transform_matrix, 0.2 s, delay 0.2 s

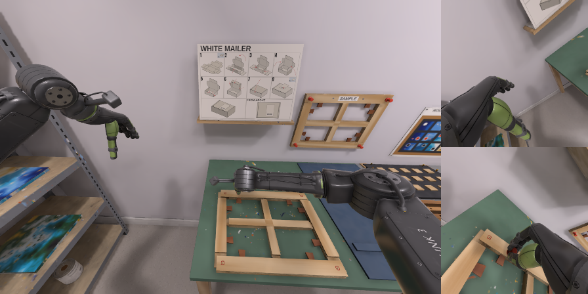R 561 -54 72, 8 -6 -100, 100 0 8, 1, tips 15 39 124, 24 54 125, 6 55 126, -10 42 56, -22 41 51. L 502 332 337, 1 0 -100, -100 0 -1, 96, tips 15 12 123, 21 -106 124, 4 -106 125, -13 -107 122, -28 -104 102. Base. Camera 113 6 588, 84 4 -54, 5 -100 0
right matrix: 0.005 0.997 0.077 0.561 0.998 0.000 -0.063 -0.054 -0.063 0.077 -0.995 0.072; gripper: 0.001; thumb: 0.015 0.039 0.124; index: 0.024 0.054 0.125; middle: 0.006 0.055 0.126; ring: -0.010 0.042 0.056; little: -0.022 0.041 0.051
left matrix: -0.003 -1.000 0.009 0.502 -1.000 0.003 -0.001 0.332 0.001 -0.009 -1.000 0.337; gripper: 0.096; thumb: 0.015 0.012 0.123; index: 0.021 -0.106 0.124; middle: 0.004 -0.106 0.125; ring: -0.013 -0.107 0.122; little: -0.028 -0.104 0.102
base: 0.000 0.000 0.000

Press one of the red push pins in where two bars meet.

right matrix: 0.005 0.996 0.085 0.584 0.997 0.001 -0.072 -0.003 -0.072 0.085 -0.994 0.058; gripper: 0.000; thumb: 0.016 0.053 0.119; index: 0.022 0.048 0.123; middle: 0.006 0.047 0.122; ring: -0.011 0.042 0.056; little: -0.021 0.041 0.052
left matrix: -0.003 -1.000 0.010 0.502 -1.000 0.003 0.001 0.332 -0.001 -0.010 -1.000 0.337
